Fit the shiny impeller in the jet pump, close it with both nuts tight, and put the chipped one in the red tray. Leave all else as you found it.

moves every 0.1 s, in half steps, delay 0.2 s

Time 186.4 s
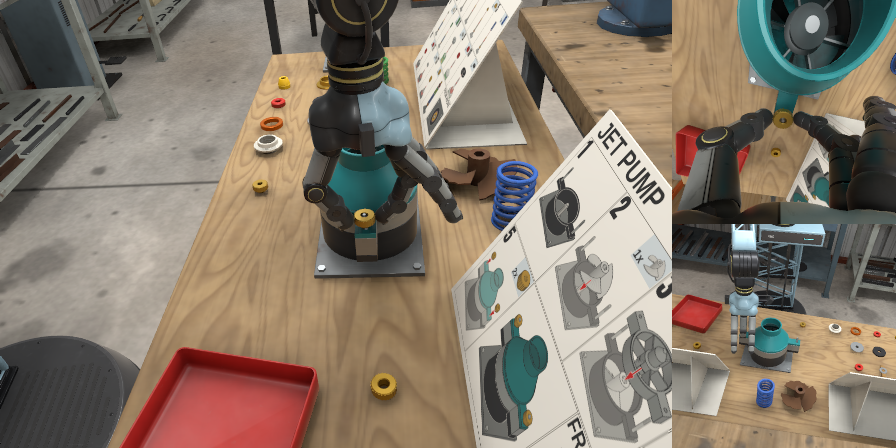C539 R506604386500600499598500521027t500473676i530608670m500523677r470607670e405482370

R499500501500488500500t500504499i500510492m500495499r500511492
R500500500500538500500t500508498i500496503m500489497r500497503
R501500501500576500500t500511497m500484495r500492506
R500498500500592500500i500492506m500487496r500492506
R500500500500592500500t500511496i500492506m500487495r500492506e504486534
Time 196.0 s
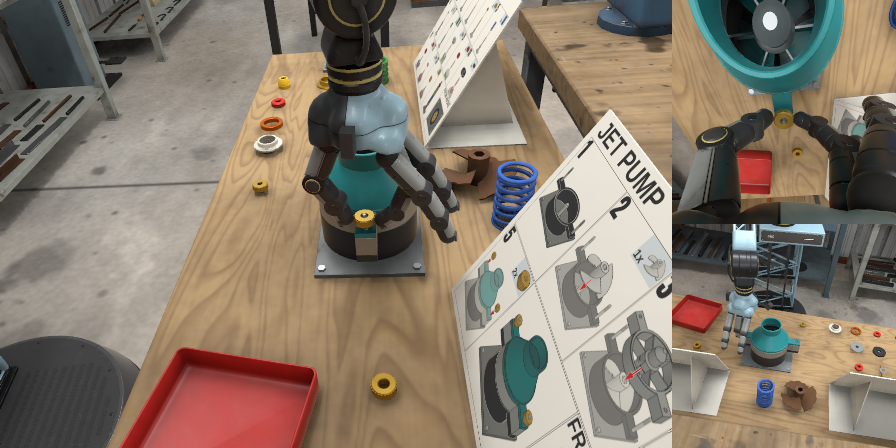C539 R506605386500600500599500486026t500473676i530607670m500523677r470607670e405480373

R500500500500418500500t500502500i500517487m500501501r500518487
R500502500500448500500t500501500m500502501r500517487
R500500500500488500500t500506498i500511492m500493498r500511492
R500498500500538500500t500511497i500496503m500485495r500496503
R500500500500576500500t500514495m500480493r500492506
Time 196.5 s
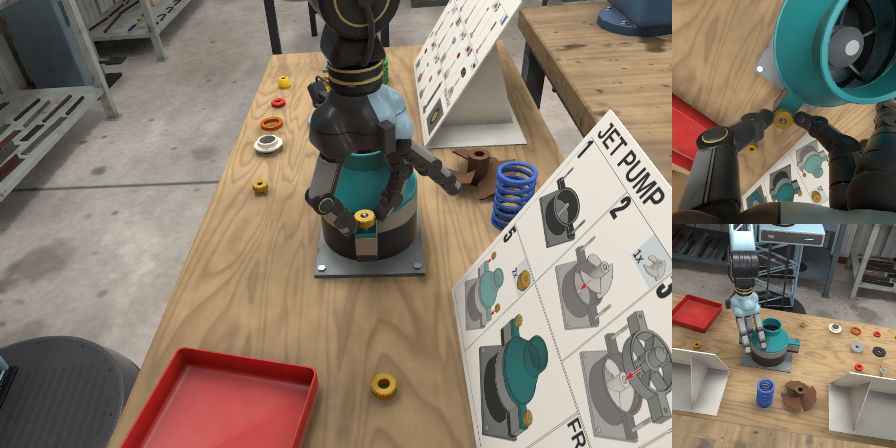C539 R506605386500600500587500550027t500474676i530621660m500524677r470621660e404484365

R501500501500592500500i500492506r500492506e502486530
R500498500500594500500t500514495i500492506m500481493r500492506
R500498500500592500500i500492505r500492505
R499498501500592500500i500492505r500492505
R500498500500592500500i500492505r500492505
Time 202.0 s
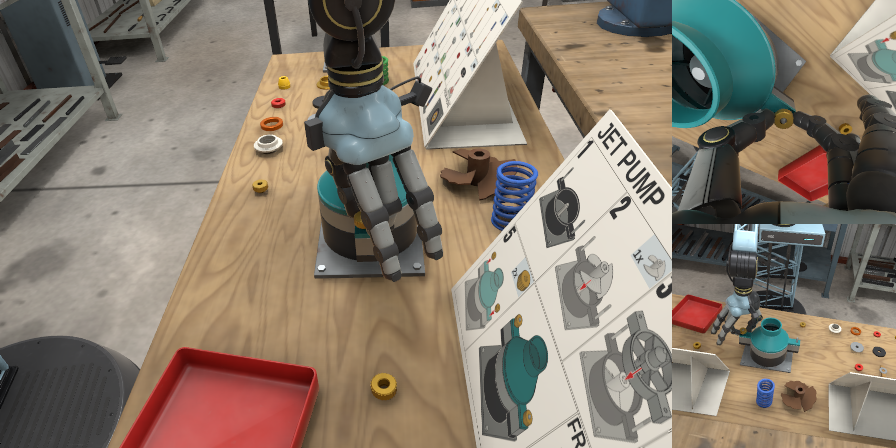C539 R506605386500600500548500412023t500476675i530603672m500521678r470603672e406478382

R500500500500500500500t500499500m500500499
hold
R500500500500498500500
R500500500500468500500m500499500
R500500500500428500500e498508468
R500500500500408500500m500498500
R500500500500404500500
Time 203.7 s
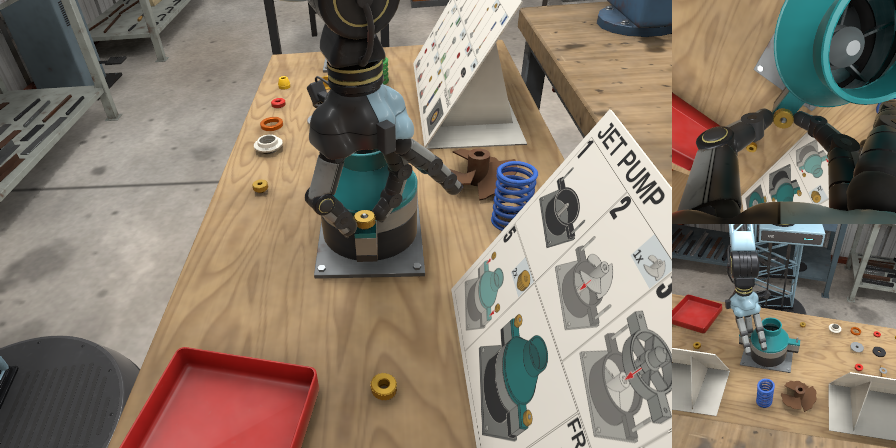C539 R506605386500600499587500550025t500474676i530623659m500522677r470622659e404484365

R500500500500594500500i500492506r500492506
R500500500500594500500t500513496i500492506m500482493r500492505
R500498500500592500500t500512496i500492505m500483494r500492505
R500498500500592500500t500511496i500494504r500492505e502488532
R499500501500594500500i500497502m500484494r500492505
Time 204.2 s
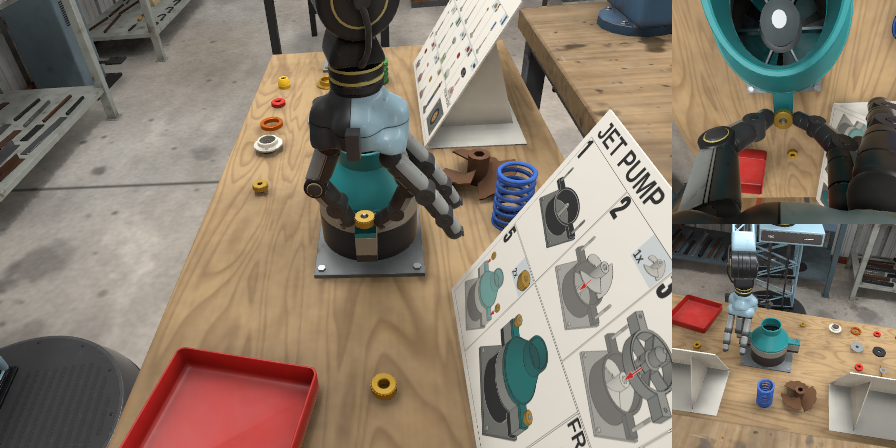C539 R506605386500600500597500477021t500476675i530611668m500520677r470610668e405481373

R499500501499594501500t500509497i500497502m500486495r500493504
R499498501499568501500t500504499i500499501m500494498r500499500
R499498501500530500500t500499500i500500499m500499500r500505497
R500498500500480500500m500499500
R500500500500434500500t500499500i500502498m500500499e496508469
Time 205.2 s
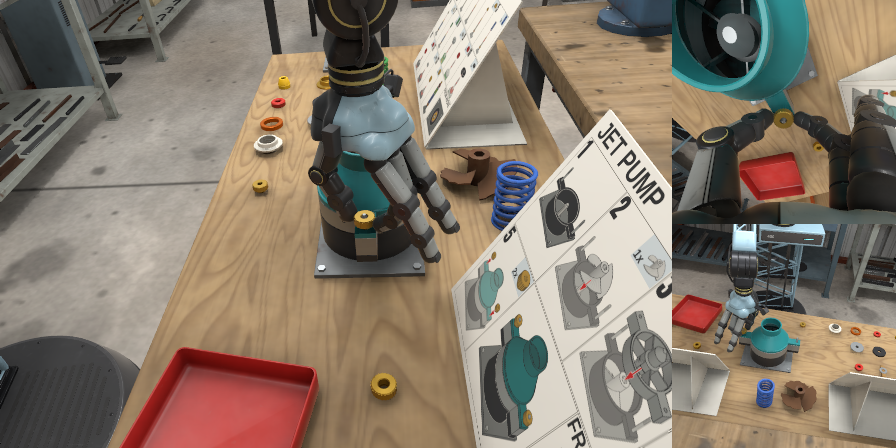C539 R506605386500600500589500454026t500474676i530605672m500523677r470606671e405480376

R500500500500408500500t500501500i500503498
R501498501500408500500t500500501i500510492m500502501r500514490
R500500497500434500500t500499500i500517486m500499501r500519486
R501500499500472500500t500503499i500516487m500497499r500516488e499510483
R500500500500520500500t500508498i500509492m500489497r500502498
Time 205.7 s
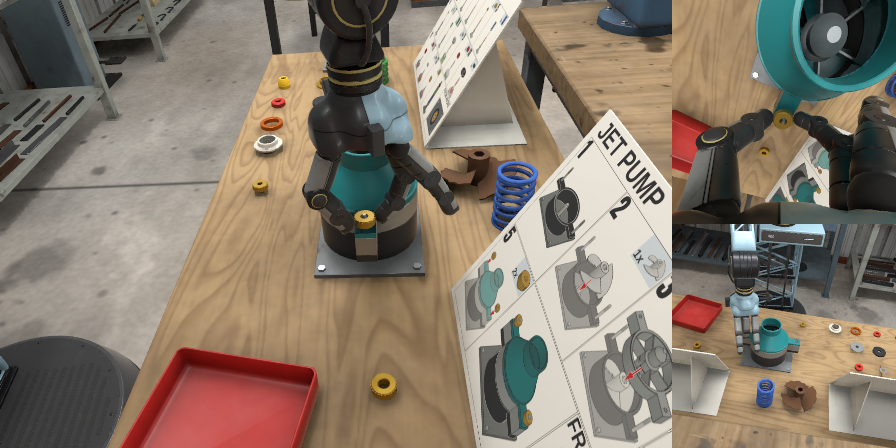C539 R506605386500600500592500539027t500473676i530608670m500523677r470608670e404483366

R499500501500564500500t500514496i500501499m500482494r500493506
R500500503500586500500t500514496i500495504m500480493
R499498501500592500500t500514496i500495504r500492506
R500498500500594500500i500496503m500482493r500492506e504488534
R499500501500594500500t500512496i500497502m500484494
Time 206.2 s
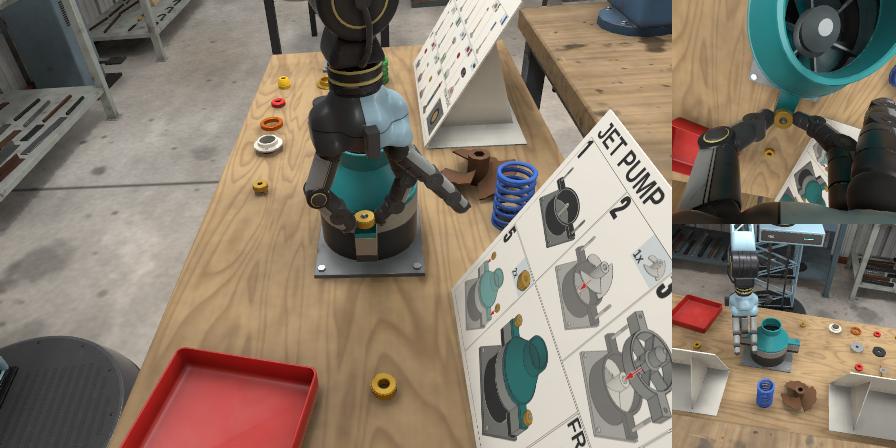C539 R506605386500600500599500514021t500476675i530614666m500520677r470617663e405482369

R500500500500592500500t500509497i500497502m500487495r500493504
R501500501500594500500t500508497m500488496r500497502
R500500503500596500500t500507498i500498501m500490497e505490535
R500498500500572500500t500503499i500499500m500495499
R501498501500534500500t500501500i500501499m500499500r500501499
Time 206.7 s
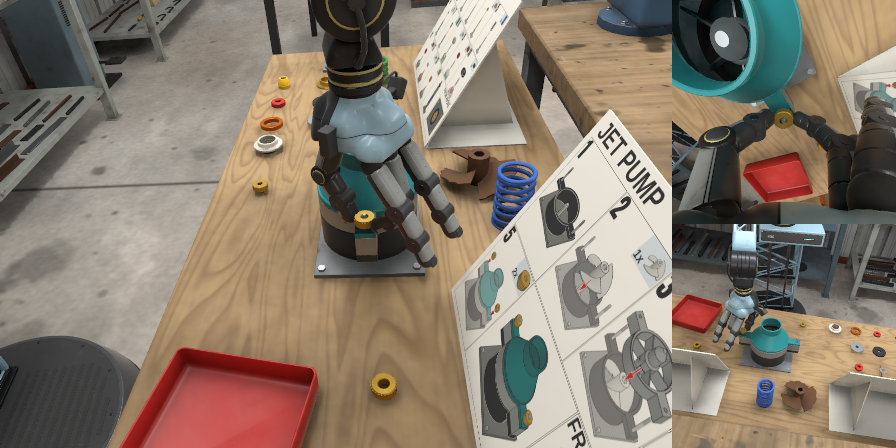C539 R506605385500600500574500433021t500476676i530609670m500521677r470607671e406479379

R507498504500486500500t500501500i500502499m500500499
R509498505500438497500t500500499m500501500
R504500504501410499500t500500499
R500500500500404500500t500499500m500501500
R500500500500404500500t500498500e496514458
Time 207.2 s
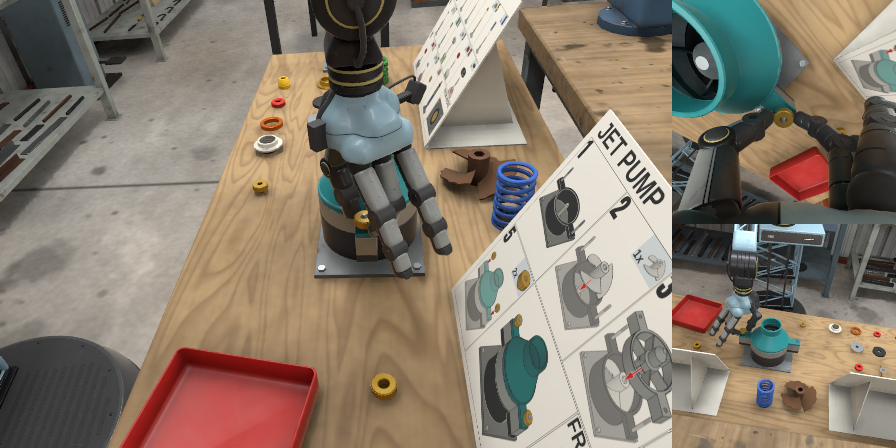C539 R506605386500600500565500424025t500475676i530610669m500523677r470608670e406478380

R499500499500406500500
R499500499501408499500
R500500500501408499500i500507495m500501500r500507495
R500500500500408500500i500511491m500501501r500515489
R500500497500432500500t500504500i500515488m500498501r500515488e501518470
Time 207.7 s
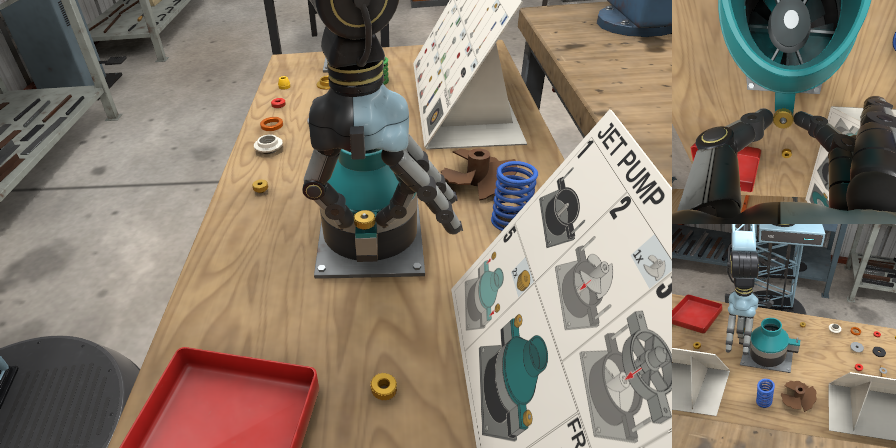C539 R506605386500600500600500503027t500473676i530609669m500523677r470609669e405482370

R500502500500466500500t500504499i500510492m500495499r500509493
R500500500500514500500t500501500i500508493m500499500r500504496
R500500503500560500500t500502499m500495498r500501499
R501500501500586500500t500507498i500499501m500489496r500496503
R500498500500594500500t500512496i500493506m500482493r500493506e505486532
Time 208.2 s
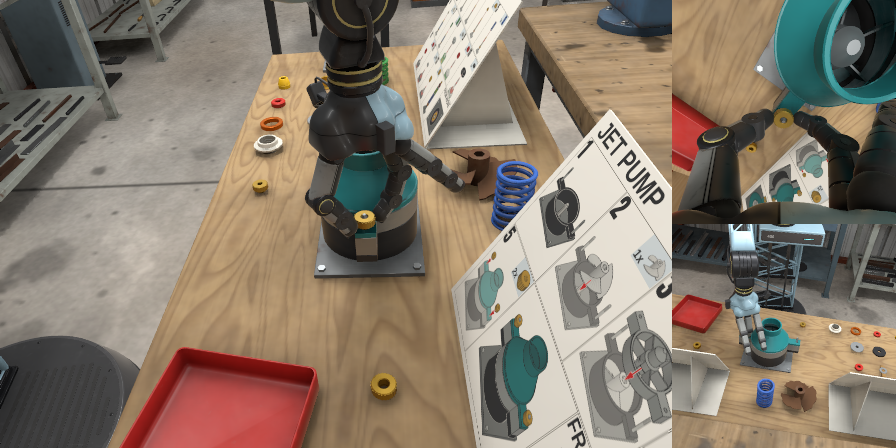C539 R506605385500600500589500545025t500474676i530623659m500522678r470624658e404484365

R500498500500594500500t500513496m500481493r500492506
R500498500500592500500i500492506r500492506
R500498500500592500500t500511496i500492506m500484494r500492506
R500498500499592501500t500510497i500492506m500485495r500492505
R499498501499594501500t500509497i500492505m500486495r500492505e504490534
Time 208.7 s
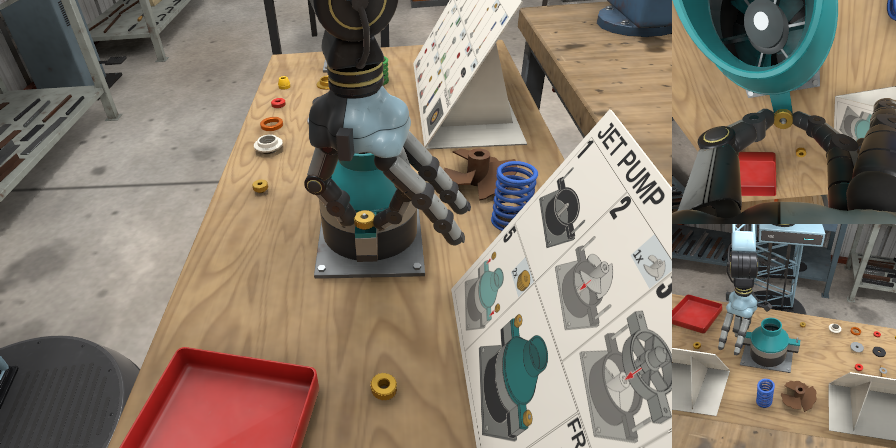C539 R506605386500600500593500464021t500476675i530617664m500520677r470616664e405480374

R499498501500576500500t500505499i500498501m500493498r500498501
R501498501501540499500t500501500i500504497m500499500r500505497
Rt500500499m500500499
R509498505499502499500t500500499m500501499
Rt500500499
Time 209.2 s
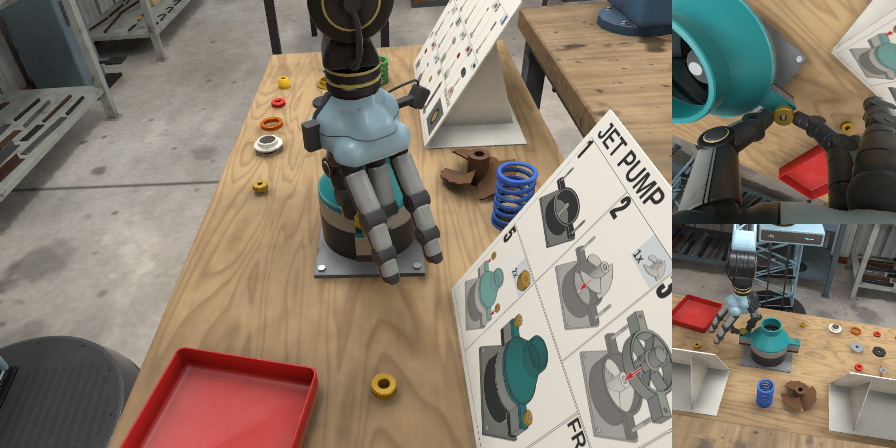C539 R505605385499600500548501412023t500474676i530610669m500521677r470609668e406478381

Rt500501499i500501499m500501500
hold
R504500504501478499500
R504500504501440499500t500503499
R501500501501414499500m500499500
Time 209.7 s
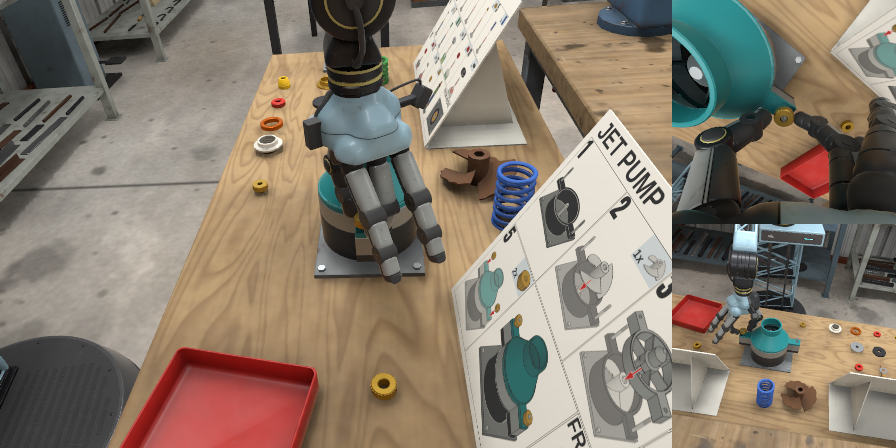C539 R505605385499600500548500412029t500471676i530614666m500523677r470613666e406478382

R499500499501404499500
R499500499501404499500e494514456
R500500500500406500500
R500500500500408500500i500501499m500501500r500502499
R501500501500408500500t500500501i500503498r500504497
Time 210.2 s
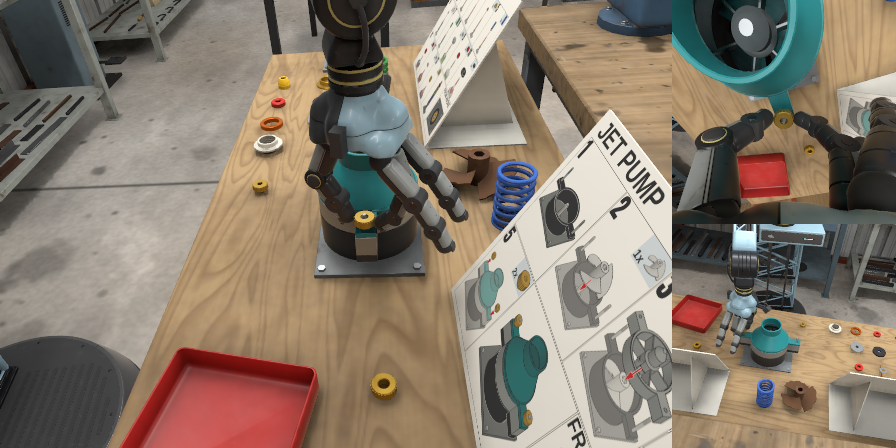C539 R506605386500600500595500467026t500473675i530614665m500523677r470613666e405480374

R500500500500408500500e497520459
R500500497501428501500t500498501i500510492m500498501r500510492
R499500499501462501500t500503499i500507494m500496499r500507494
R500500503500510500500t500508497i500499500m500487496r500499500
R499502501500556500500t500514495i500493505m500480492r500493506
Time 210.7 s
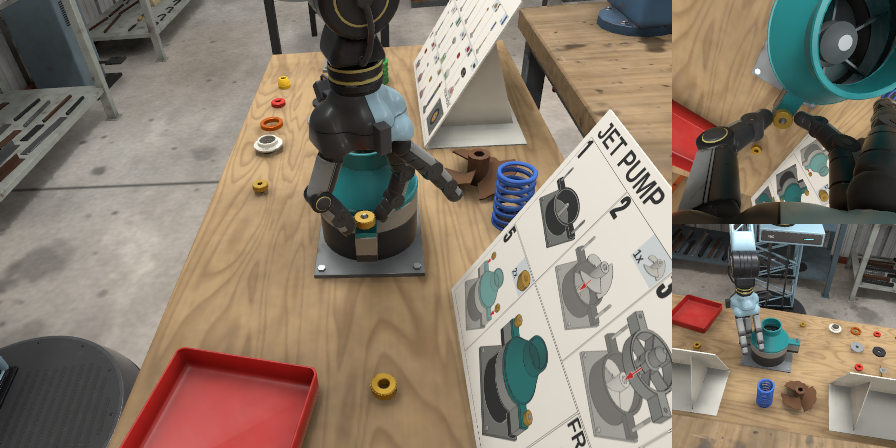C539 R506605385500600500589500546028t500473676i530618662m500524678r470618662e404484364

R500500500500584500500t500514495i500492506m500480492r500492506
R500498500500594500500t500513496i500492506m500481493r500492506
R500498500500594500500i500492505r500492506e502484535
R500498500499592501500i500492505r500492505
R500498500499592501500i500492505r500492505
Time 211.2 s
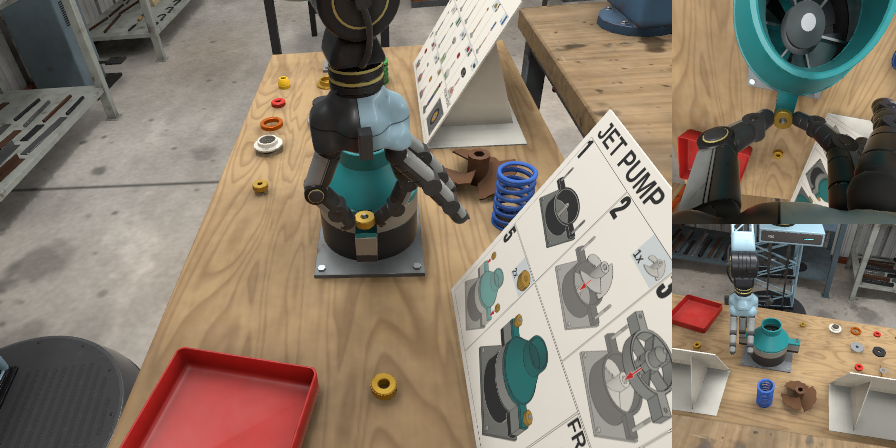C539 R506605386500600500600500499021t500476675i530614665m500520677r470614666e405482370

R499498501499592499500i500492505r500493504e501486534
R499498501499594499500t500512496i500492505m500482493r500493504
R499498501500578500500t500506498i500498501m500490497r500497501
R500498503500544500500t500501500i500504498m500499500r500502499
R499498501500496500500t500499500i500506496m500500499r500505497
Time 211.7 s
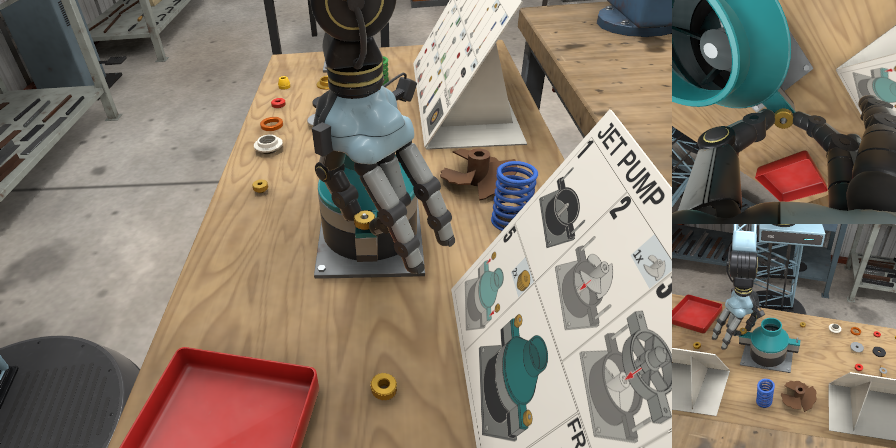C539 R506605385500600500564500423021t500476675i530602672m500520677r470603672e406478380

R500500500500446500500t500499500m500500499
R500500500500414500500t500498500m500499499r500502499
R500500500500402500500e496512455
R500500500500402500500
R499500499501406501500
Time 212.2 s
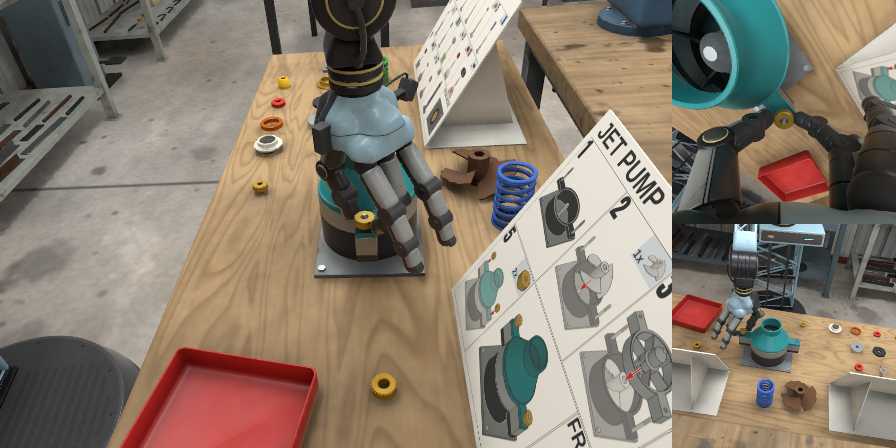C539 R506605386500600500575500434025t500474675i530607670m500523677r470606671e406479379

R500500500501408501500
R500498500500408500500t500501500
R500500500500408500500e495518462
R500500500500424500500t500499500i500518488m500499501r500518486
R501502499501460499500t500503499i500516489m500496499r500517487
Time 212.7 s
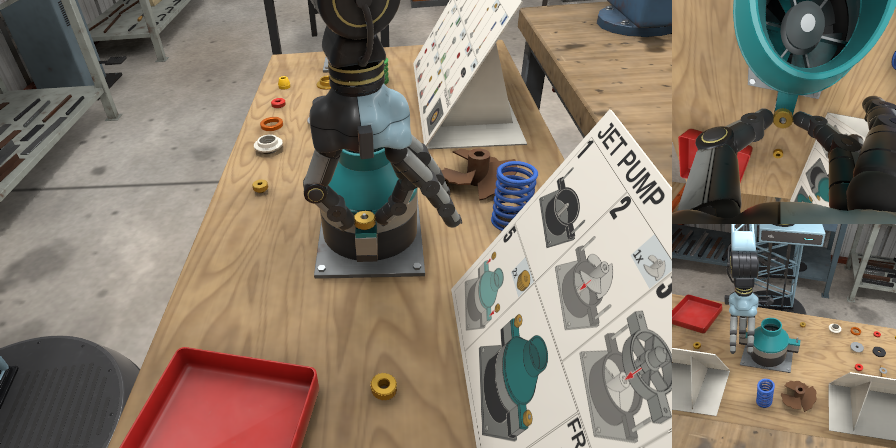C539 R506605386500600500599500517026t500473675i530607669m500522677r470606671e405482369

R499500501500504500500t500509497i500507496m500488496r500508494
R499500501500552500500t500514495i500496503m500481492r500493505
R500500500500582500500i500492506r500492506
R500498500500592500500t500513496i500493505m500481493r500492506e502486532
R499498501500594500500i500496503r500492505
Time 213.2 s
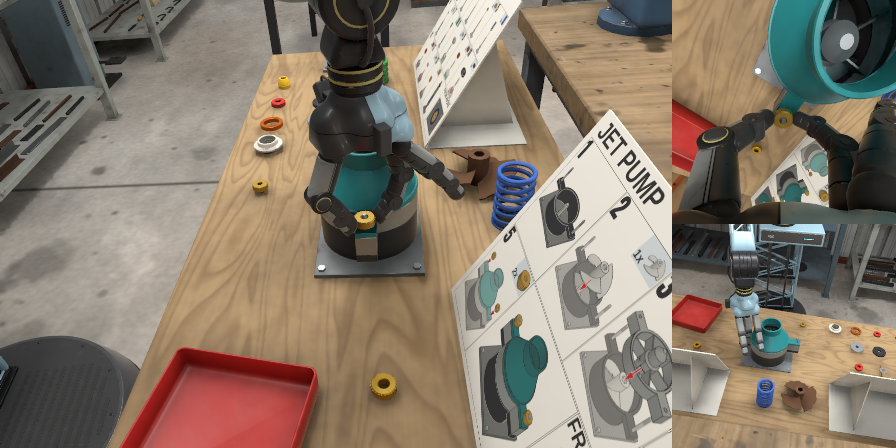C539 R506605386500600500594500535021t500476675i530617663m500520676r470618662e405483366

R500498500500594500500i500499501r500492505
R499498501500592500500t500512496r500492505
R500500500500592500500r500492505e504488534
R500500500500594500500r500492504
R501498501499582501500t500507498m500488496r500497502
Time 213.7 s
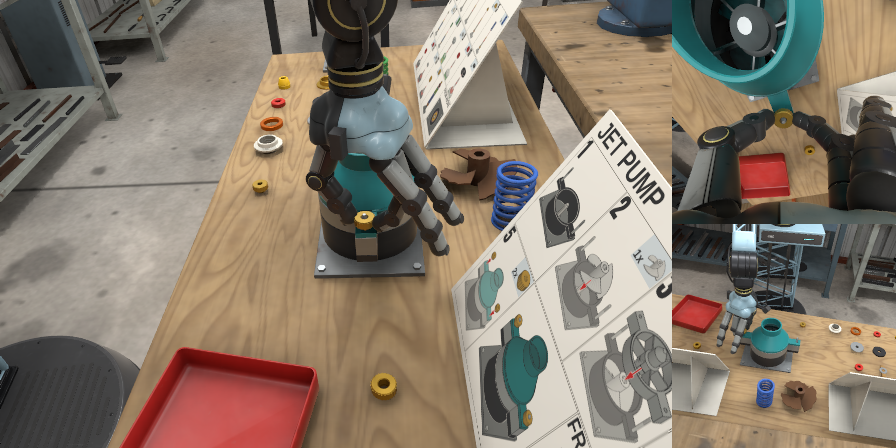C539 R506605385500600500587500451021t500476675i530608670m500520677r470606671e405479376

R500498503499546501500t500501500m500498500r500503498
R500498503500500500500t500499500m500501500r500506497
R499498501501450499500e496504475
R500500500500416500500t500499499m500500499
R500500500500404500500t500499500
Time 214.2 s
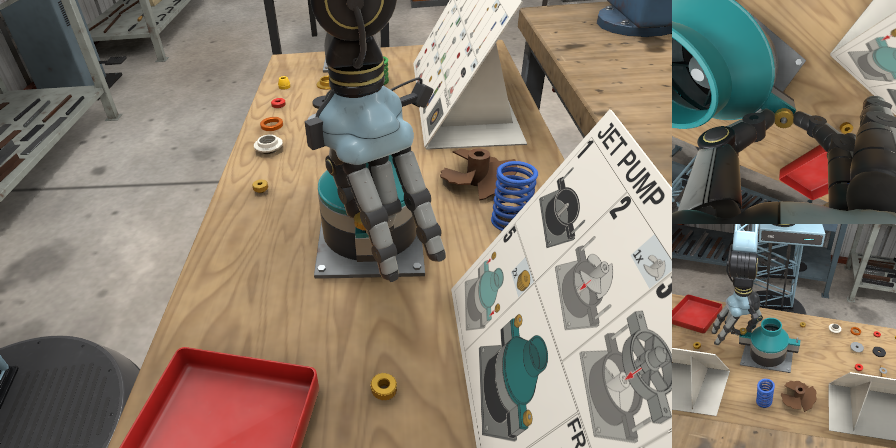C539 R506605386500600500551500414023t500476675i530609670m500522678r470602673e406478382

R500500500500402500500e496514458
R499500499500404500500
R499502499501408501500
R501500501501408501500m500499500
R500500500501408499500e496518461
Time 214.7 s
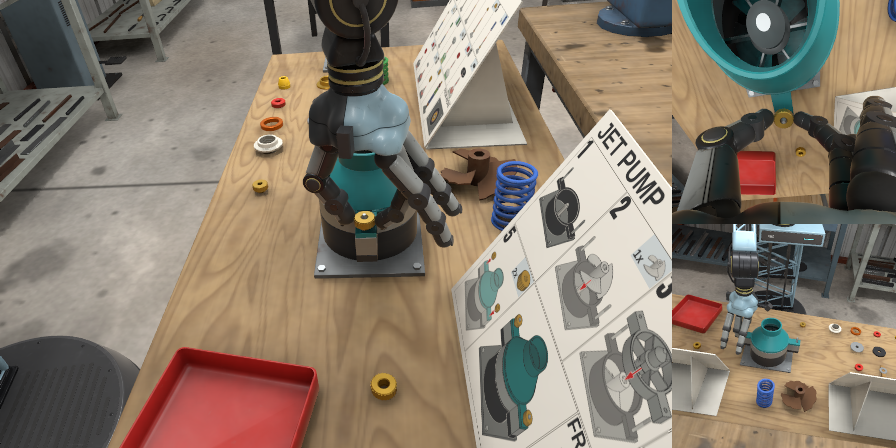C539 R506605386500600499598500481026t500474675i530609670m500523677r470605671e405481372

R499500499501422499500t500499500i500516487m500500501r500520485
R500500500500456500500t500501500r500519486
R501500501500500500500t500506498i500511491m500491497r500512492
R500500500500548500500t500512496i500497502m500482493r500495504
R500500500500580500500t500514496i500492506m500481493r500492506
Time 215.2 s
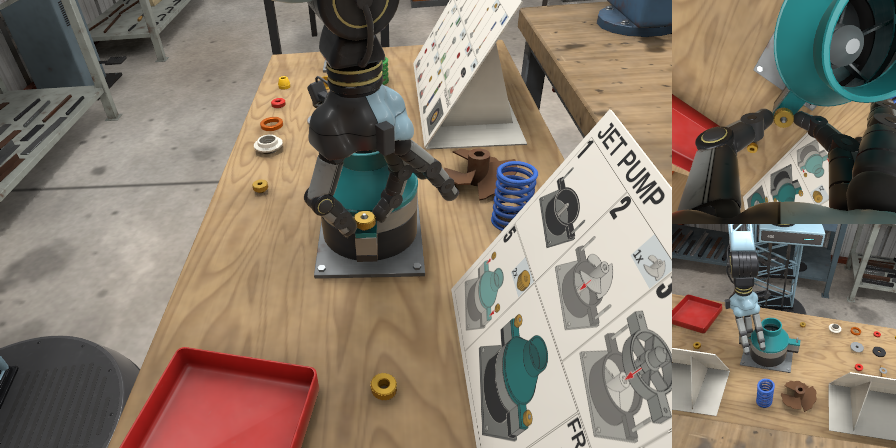C539 R506605386500600500587500550026t500473675i530619662m500523678r470618662e404484364

R500498500500592500500i500492506m500481493r500490507e504486531
R500498500500592500500t500513496i500492506r500496503
R500500500500592500500i500492505r500499500
R499498501499592501500t500512496i500492505m500482493r500501499
R499498501499594501500i500492505e504488534
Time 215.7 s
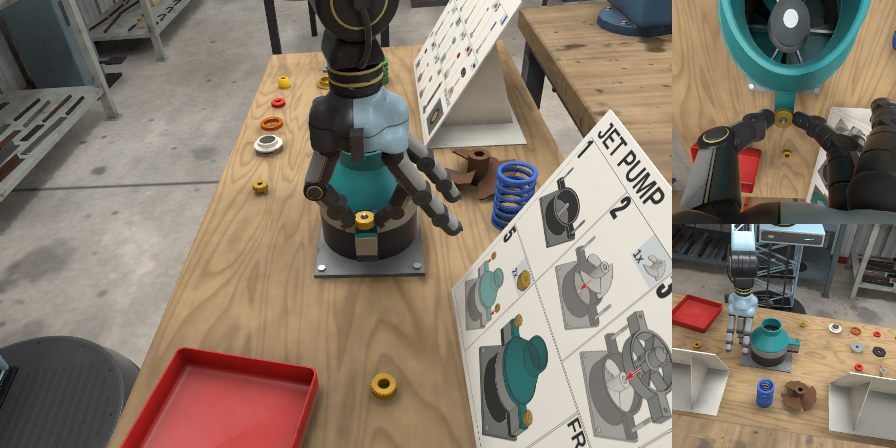C539 R506605385500600500599500486021t500476675i530614666m500520677r470607671e405481371

R500500500500594500500t500511496i500492505m500482493r500503498
R500498500500584500500t500507498i500496502m500488496r500503498
R499498501500550500500t500502499i500502498m500497499r500502499
R499498501499518499500t500499500i500505497m500501500r500501499
Ri500505497
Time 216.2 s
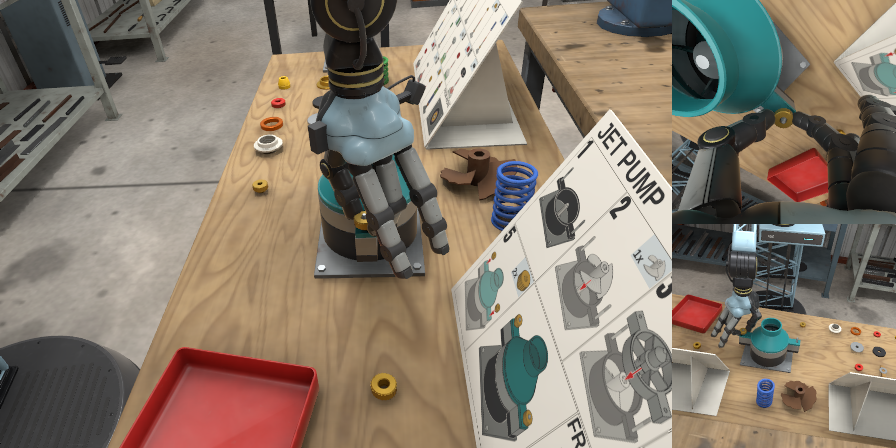C539 R506605385500600501555501416021t500476675i530602673m500520677r470604673e406478381

Rt500499500
R500500500t500499500m500500499
Rt500498500i500503498r500503498
R500500500501488501500
R500500500501452501500t500499500i500502499
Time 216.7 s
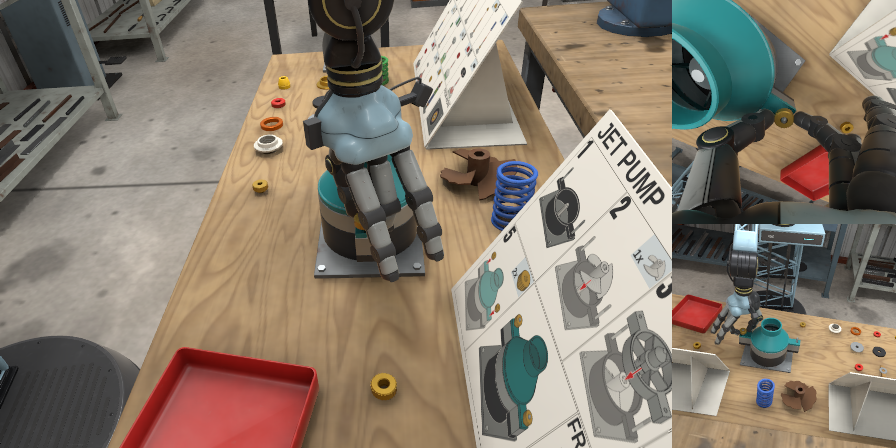C539 R506605386500600500548500412025t500475675i530607670m500523677r470604672e406477382

R500500500500420500500t500501500
R500500500500406500500t500501500e496512461
R500500500500404500500
R500500497500404500500
R499500501500406500500m500500501
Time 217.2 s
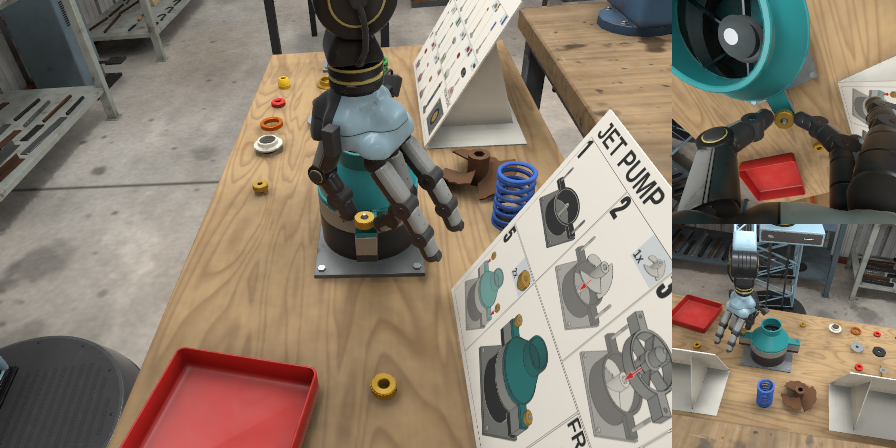C539 R506605386500600500589500454026t500474675i530610668m500523677r470607671e406479376

R500498503501408499500e496516461
R500500500501408501500
R500500497500420500500t500499501i500515489m500500501r500518486
R501500501500452500500m500499500
R500500500500494500500t500506498i500508494m500491497r500511492
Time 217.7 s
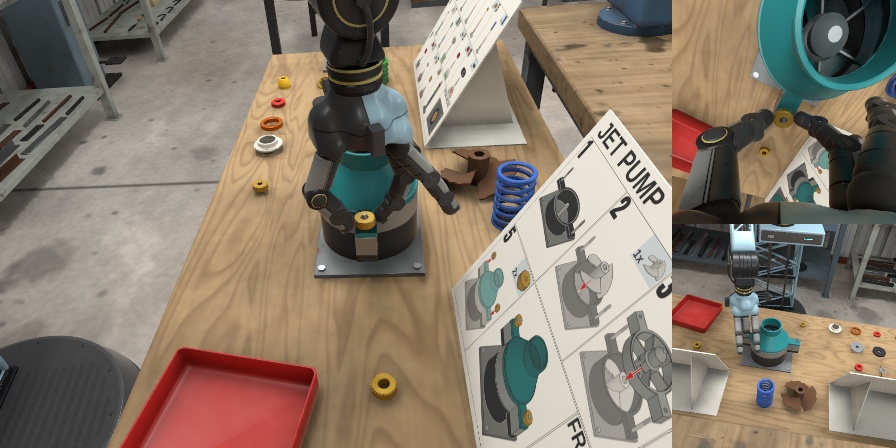C539 R506605386500600500592500538026t500474675i530610668m500523678r470607670e405483366

R500502500500544500500t500512496i500497502m500482494r500496503
R500500500500578500500t500515495i500492506m500480492e502488524
R500498500500592500500i500492506r500492506
R500500500500592500500i500492506m500481493r500492506
R499498501500592500500i500492505r500492505
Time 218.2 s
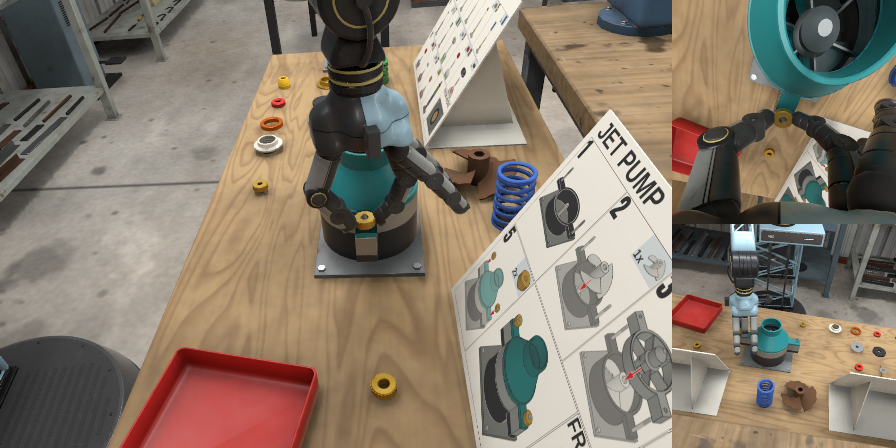C539 R506605386500600500599500514021t500476675i530617663m500520677r470616664e405483367

R499498501500592500500i500492505m500482493r500492505e504486534
R500498500500594500500t500512496i500492505r500492505
R500500500499594501500t500511497i500492505m500483494r500492505
R500498503499586501500t500508498i500495503m500488496r500495503
R500498503500554500500t500502499i500502499m500496499r500502499
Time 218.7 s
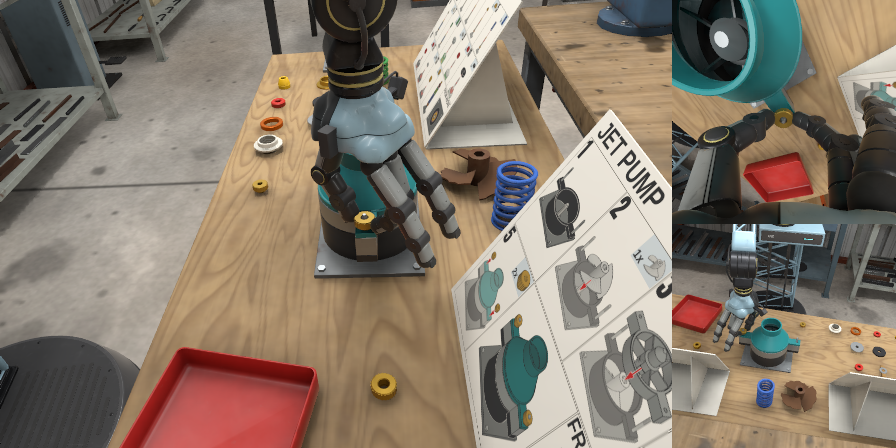C539 R506605385500600500574500433021t500476675i530605671m500520677r470605671e406479377

R500500500500512500500t500499500i500505497m500500499r500505497
R500500500500460500500m500500499e496506477
R501500501500420500500t500499500i500503498m500500499r500503498
R500500500501404499500
R499500501501402499500
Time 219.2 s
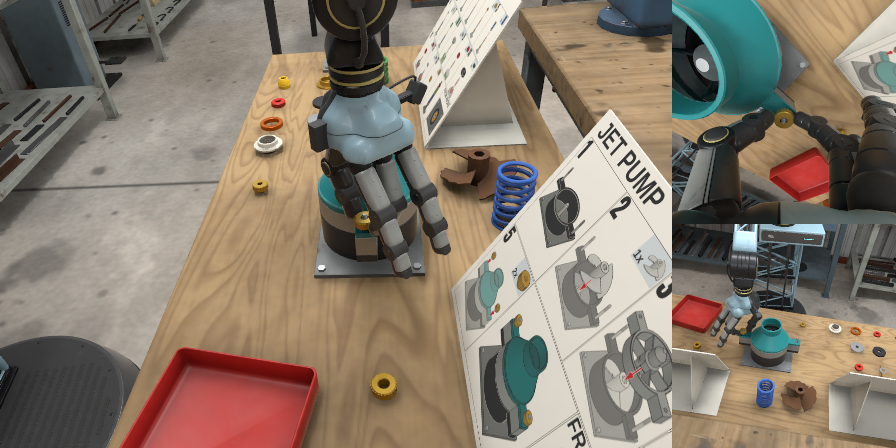C539 R506605386500600500565500424024t500475675i530606671m500523677r470606671e406478380

R499500499500406500500t500500499e495514459
R499500499500408500500
R500500500500408500500
R500498500500408500500
R500500500500416500500t500498501i500517487m500501502r500517487
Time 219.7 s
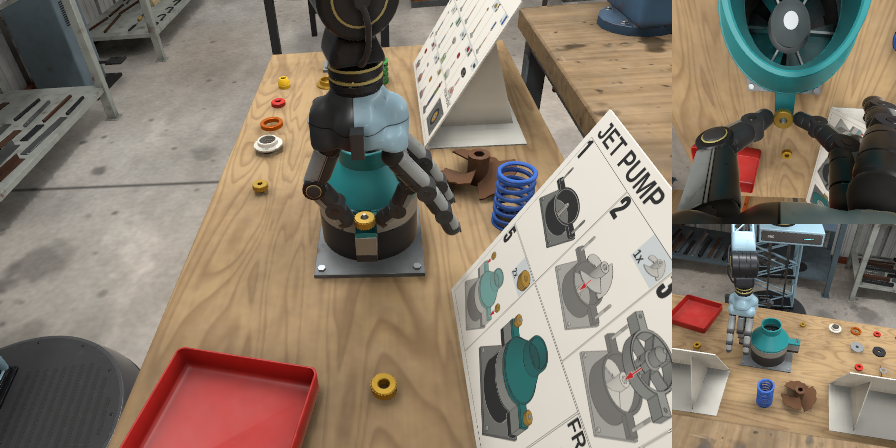C539 R506605386500600500600500503025t500474675i530607670m500522677r470607670e405482370

R500500500500448500500t500499501m500502501
R500500500500490500500t500505499i500511492m500493498r500511492e500506489
R501500501500538500500t500512497i500496503m500483494r500496503
R500500500500574500500t500514495m500480492
R500500500500590500500i500492506m500482493r500492506
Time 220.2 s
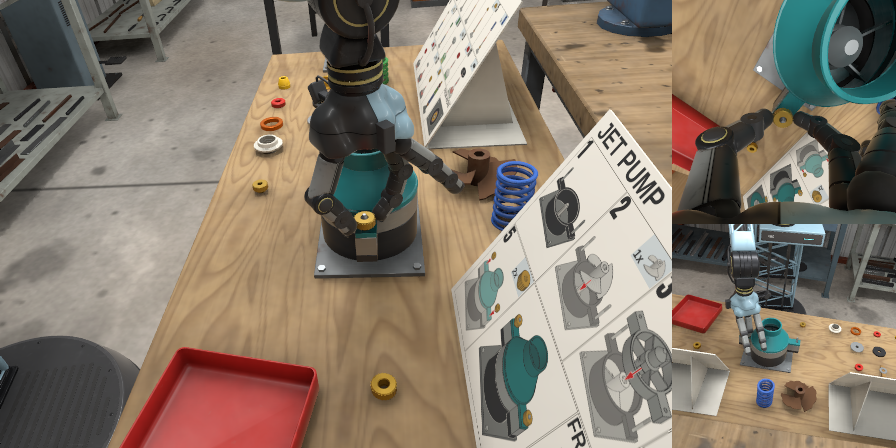C539 R506605386500600500589500545024t500474675i530622659m500521677r470622659e404484364

R500500500500594500500t500513496i500492506m500482494r500492506
R500498500500594500500i500492505m500482493r500492505e502486532
R499498501500592500500i500492505r500492505
R499500501500592500500i500492505r500492505
R499500501500594500500i500492505r500492505
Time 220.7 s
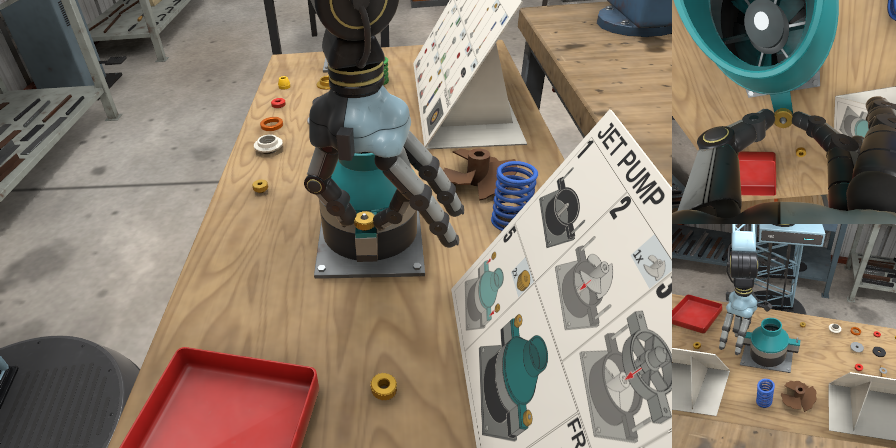C539 R506605386500600500593500464021t500476675i530609669m500520677r470609669e405481373

R499500501499590501500t500509497i500495503m500486495r500495503
R500498500499558501500t500503499i500501499m500495499r500501499
R500500500500516500500t500499500i500505497m500499500r500505497
R500500500501464499500t500499500m500500499e496504477
R500500500500424500500t500499500m500500499
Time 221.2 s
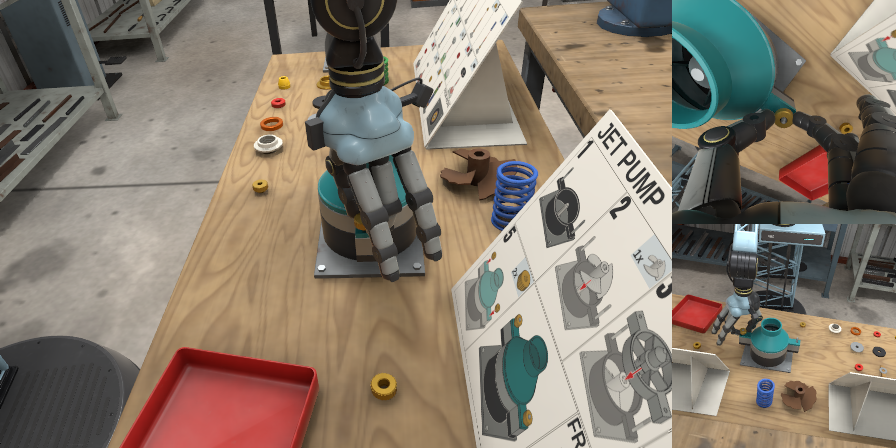C539 R506605386499600500548500413022t500476675i530603672m500521677r470602673e406478382

R500500500500406500500t500499500
R500500503500402500500e496514458
R499500499500404500500
R499500499500406500500
R500500503501408501500m500499500
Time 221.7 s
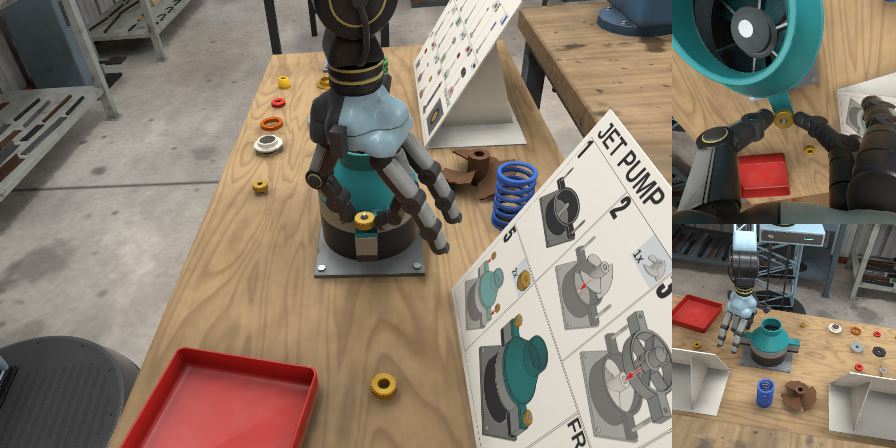C539 R506605386500600500595500467025t500474675i530606670m500523677r470606671e405480375

R500500500501408501500
R500500497500414500500i500518487m500502502r500518486e496518463
R500500500501444499500t500499500m500502501
R500500500500484500500t500505499i500512491m500494499r500513491
R500500500500534500500t500511497i500499501m500484495r500497502
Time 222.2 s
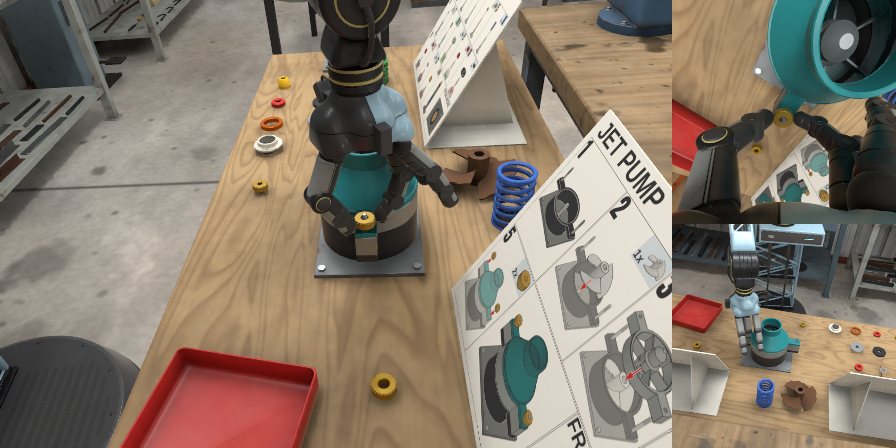C539 R506605386500600500588500547026t500474675i530615665m500523678r470614665e405484365

R499500501500574500500t500515495i500493506m500479492r500492506
R499500501500592500500i500492506m500482493r500492506
R501500501500594500500t500513496i500491507m500481493r500492505e504486534
R501498501500592500500t500512496i500493505m500482493r500492505
R500498500500592500500i500492505r500492505
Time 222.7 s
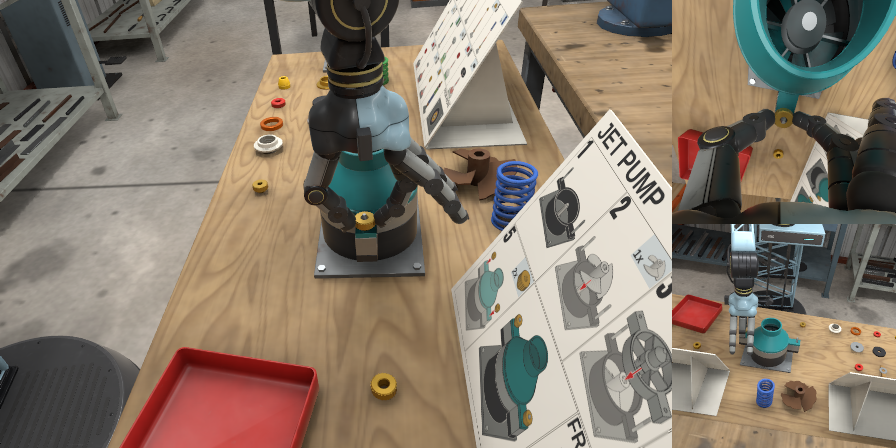C539 R506605386500600500600500500021t500476675i530615665m500520677r470615665e405482369

R500498500500592500500i500495503m500483494r500492505
R500500503500594500500i500495503r500493504e505490535
R501500501499592501500t500509497i500496502m500487495
R500498500499562501500t500503499i500499501m500495498r500501499
R500500500500526500500t500499500i500502499m500499500r500505497
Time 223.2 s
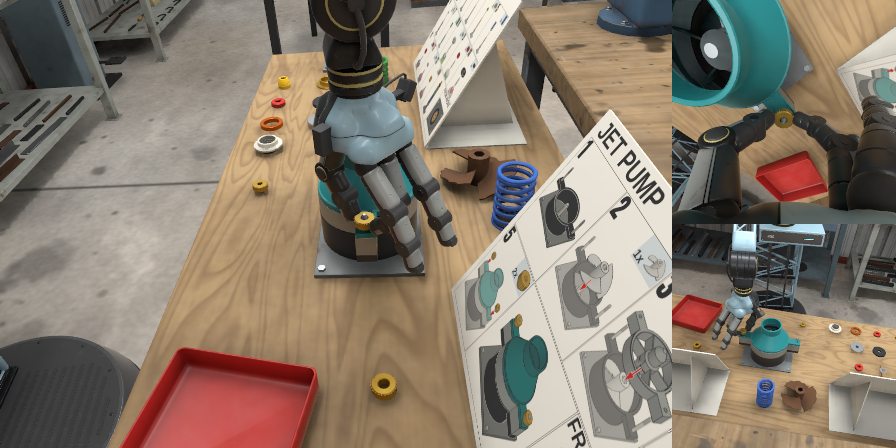C539 R506605385500600500564500423022t500476675i530606671m500521677r470603672e406479378

R497500500500506500500m500500499
Rt500498500
Rm500500499
R499500499
Rt500499500m500499500
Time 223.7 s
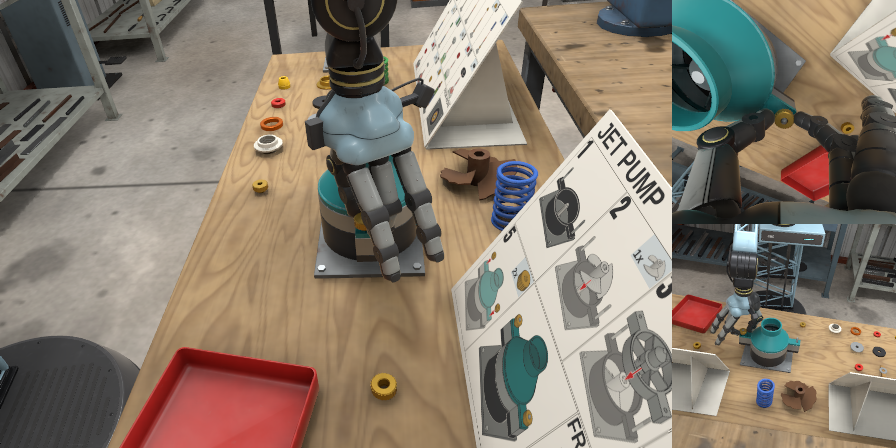C539 R506605386500600500548500412025t500475675i530607671m500523677r470607669e406478382

hold
R500500500500482500500t500499500
R500500500500444500500
R500500500500416500500e496510463
R500500500501404499500
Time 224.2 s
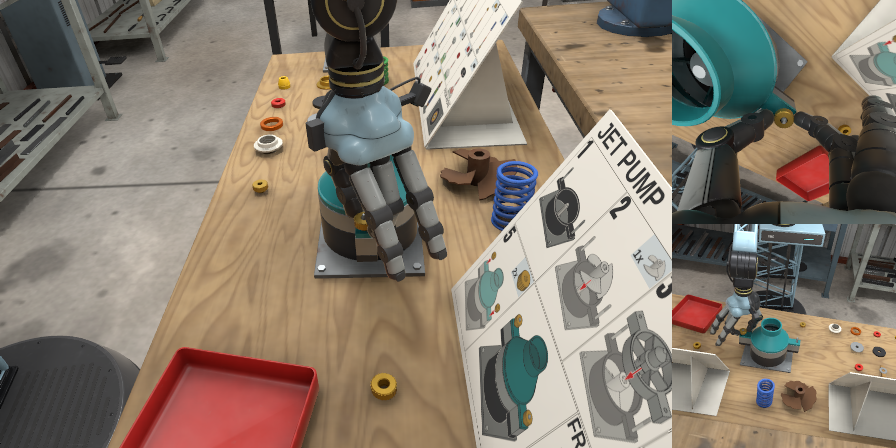C539 R506605386500600500557500418026t500474675i530607671m500523677r470607669e406478381

R500500500501404499500t500501500
R499500501500406500500
R499500501500408500500e497516462
R500498500500408500500
R500500497500408500500
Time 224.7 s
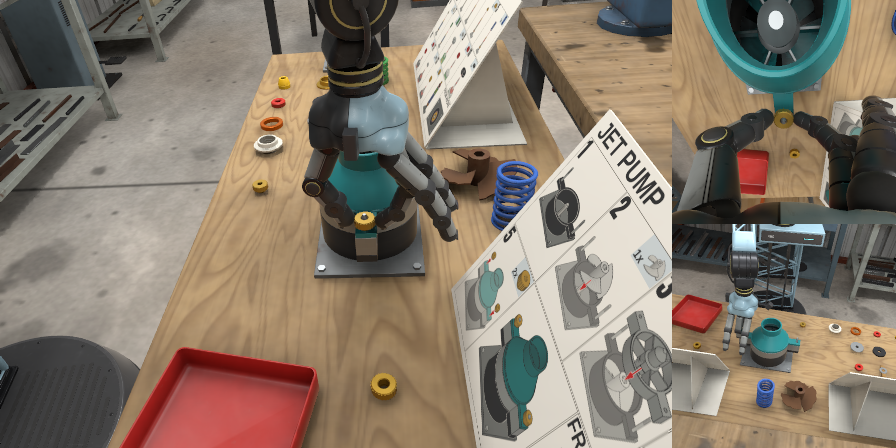C539 R506605386500600500600500491026t500474675i530607671m500523677r470607669e405481372

R500500500500424500500t500498501i500518486m500499501r500518488
R501500501500460500500t500503500i500516488m500495499r500516489
R500498500500504500500t500508498i500507494m500487496r500507496
R499500501501552501500t500515495i500496503m500479492r500492506e502494513
R500500500500582500500i500492506r500492506
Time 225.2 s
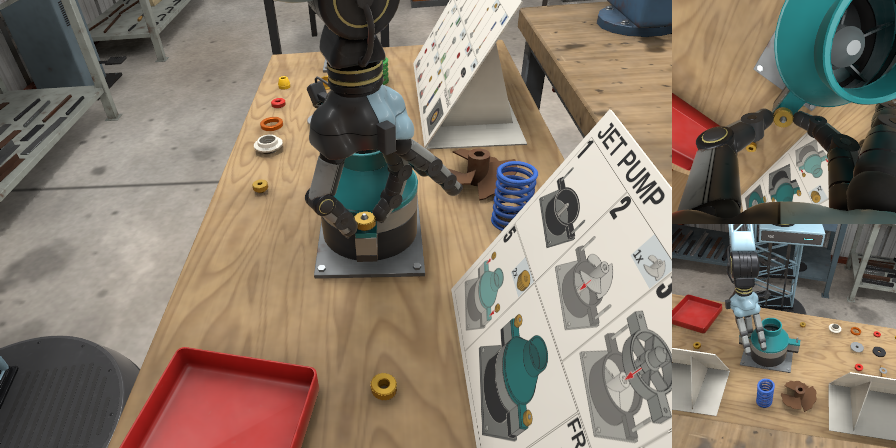C539 R506605386500600500587500549024t500474676i530621660m500521677r470621660e404484364

R500500500500592500500i500492506r500492506
R500498500500594500500t500512496i500492505m500483494r500492505
R500500500500594500500t500511496i500492505m500484494r500492505e502488532
R500498500499592501500t500511497i500492505r500492505
R497500497499594501500t500510497i500492505m500485495r500492505
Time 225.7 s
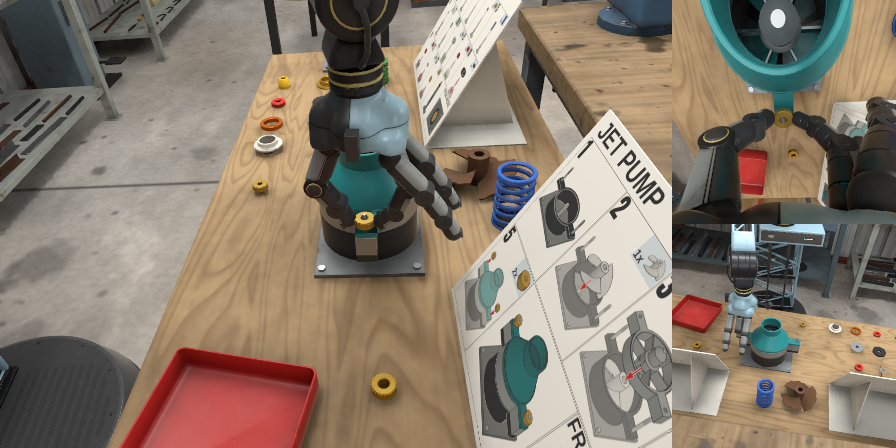C539 R506605386500600500597500476021t500476675i530610668m500520677r470609669e405481372

R497500497500596500500t500509497i500492505r500492504
R499500499500582500500t500506498i500497502m500491497r500497502
R497500497499548501500t500501500i500503498m500498499r500503498e502494516
R496500499499502501500t500499500i500506496m500500499r500506497
R497500500500452500500t500499500i500505497
